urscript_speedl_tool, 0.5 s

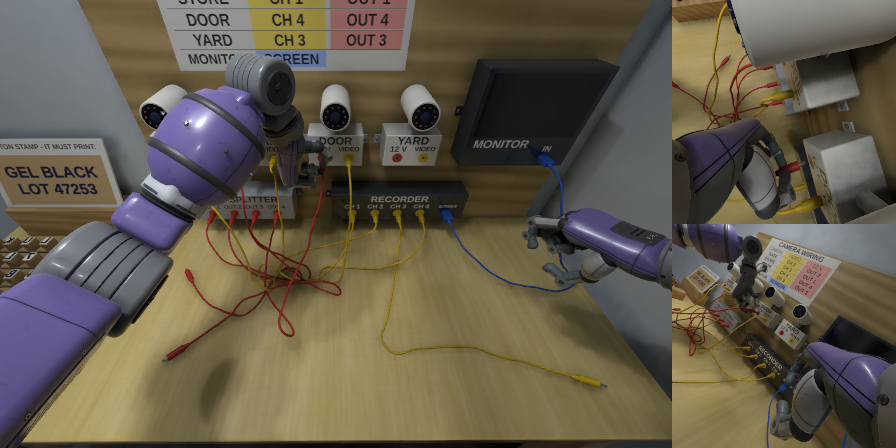R 308 333 285, -21 90 38, -43 -43 79, 12, tips 17 28 107, 17 67 108, 6 43 74, -10 40 66. L -21 304 485, 74 54 40, 57 -82 5, 1, tips 18 -34 106, 19 -55 108, 7 -45 63, -10 -43 56. Base. Head 0 43. Camera 516, 0 68 74, 100 0 0

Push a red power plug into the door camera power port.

speedl(in_tool([0.000, 0.000, 0.000, 0.00, 0.00, 0.00]), a=5) # right
rq_move(222) # right
set_thumb([0.000, 0.000, 0.000]) # right
set_index([0.000, 0.000, 0.000]) # right
set_middle([0.000, 0.000, 0.000]) # right
set_ring([0.000, 0.000, 0.000]) # right
speedl(in_tool([0.022, 0.002, 0.005, 0.00, -0.02, 0.00]), a=5) # left
rq_move(255) # left
set_thumb([0.000, 0.000, 0.000]) # left
set_index([-0.001, 0.003, -0.002]) # left
set_middle([0.000, 0.000, 0.000]) # left
set_ring([0.000, 0.000, 0.000]) # left
set_base([0.000, 0.000, 0.000])
set_head([0.00, 0.00])
